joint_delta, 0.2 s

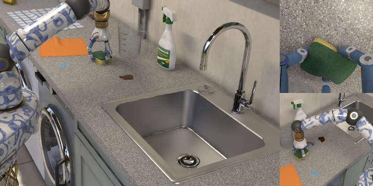R joints -134 -60 -123 71 -50 73 -45, 607 -174 930, 0 -1 -100, 57 82 -1, 60, tips 0 -41 147, 31 17 147, -33 17 147. Torso joints 541. Camera -1148 -834 1697, 86 23 -45, 28 -96 5

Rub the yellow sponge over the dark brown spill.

R505515494526512487507485t500504499i496498499m505498499 T499
